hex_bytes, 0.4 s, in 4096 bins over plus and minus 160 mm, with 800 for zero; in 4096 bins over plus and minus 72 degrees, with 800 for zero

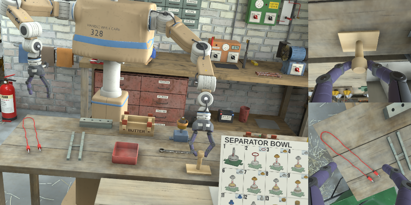R -504 611 1481, 10 100 -1, 90 -9 -42, 93, tips 0 -55 146, 0 55 146. L 268 722 1221, 0 90 -43, 100 0 -1, 25, tips 0 21 145, 0 -21 146. Base. Camera 812, 3 38 92, 100 -9 0

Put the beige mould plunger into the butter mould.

8038067FF8008008004258008008008008008008186DB5278398BFA70EB8800800800800800800800800800
